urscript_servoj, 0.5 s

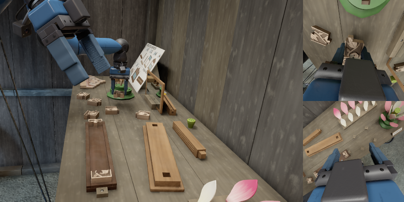R joints 10 -9 142 0 -98 0, 439 -279 330, 56 -10 -82, -17 -98 0, 94. L joints 36 7 82 0 -89 57, 405 453 72, 0 0 -100, 100 6 0, 51. Torso joints 845. Base. Camera 543 -712 423, 2 95 -31, 100 0 8
servoj([0.1750, -0.1599, 2.4753, 0.0004, -1.7086, 0.0004]) # right
rq_move(0) # right
servoj([0.6303, 0.1292, 1.4357, -0.0012, -1.5607, 1.0024]) # left
rq_move(117) # left
set_torso([0.845])
set_base([0.000, 0.000, 0.0000])

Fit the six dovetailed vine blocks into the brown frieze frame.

servoj([0.1743, -0.1604, 2.4761, -0.0001, -1.7089, 0.0007]) # right
servoj([0.4371, -0.0352, 1.6620, -0.0011, -1.6273, 0.3570]) # left
rq_move(144) # left
set_base([0.000, 0.000, -0.0001])
